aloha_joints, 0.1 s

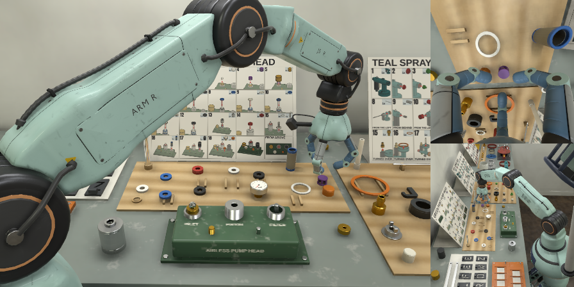R joints 47 56 54 6 66 -16, 437 -491 48, -1 0 -100, 84 -55 -1, 40, tips 0 -28 133, 24 14 133, -24 14 133. Torso joints 280. Base. Camera -334 -246 501, 89 3 -45, 3 -100 0
[0.825, 0.969, 0.944, 0.100, 1.145, -0.280, 0.28, 0.000, -0.028, 0.133, 0.024, 0.014, 0.133, -0.024, 0.014, 0.133, 0.280, 0.000, 0.000, 0.000]

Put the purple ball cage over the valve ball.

[0.825, 0.970, 0.957, 0.110, 1.117, -0.273, 0.29, 0.000, -0.028, 0.133, 0.024, 0.014, 0.133, -0.024, 0.014, 0.133, 0.280, 0.000, 0.000, 0.000]
